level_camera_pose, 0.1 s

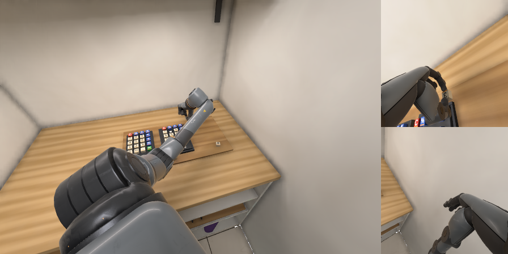R 340 199 133, 0 100 0, 77 0 64, 96, tips 17 -13 122, 29 106 123, 6 107 125, -18 107 121. L -28 540 684, -10 99 -5, 52 1 -86, 6, tips 17 -29 108, 25 -60 110, 6 -44 66, -13 -41 59. Base. Head 50 42. Camera 607, 0 67 75, 100 0 0
R585550283500600500577500564096t500500500i500500500m500500500r500500500 L493635421490599495552501414006t500500500i500500500m500500500r500500500 B500500500 E500500

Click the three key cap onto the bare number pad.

L492635417489599499516501401000t503485493i499516490m500499498r500499499
